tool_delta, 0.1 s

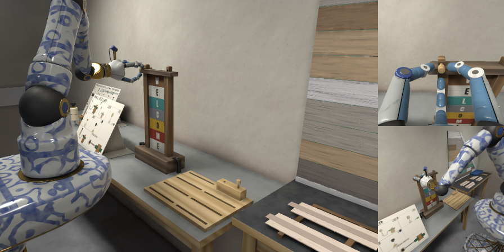R -229 90 1278, 74 -1 67, 59 50 -64, 32, tips 0 -24 146, 20 12 146, -21 13 147. Base. Camera 497, 0 27 96, 100 -2 0

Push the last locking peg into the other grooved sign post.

R500511483499496501499t500500500i500500500m500500499 B500500500
